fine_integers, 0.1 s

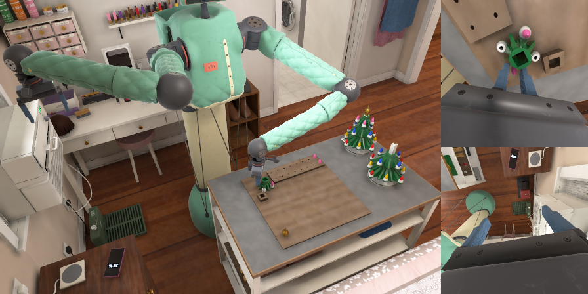R 290 -752 1393, 0 0 -100, 0 -100 0, 110. L 535 -31 845, 0 0 -100, 75 -66 0, 24. Base. Camera 1425 -605 1977, -70 31 -65, 47 88 -9
29030,-75245,139311,-31395,-2,38,11000,53510,-3110,84455,-28610,-12903,-18,2392,0,0,0

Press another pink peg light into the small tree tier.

28968,-75239,139303,-31386,-4,42,11000,53448,-2912,86843,-28656,-12774,-12,2392,-10,4,-1
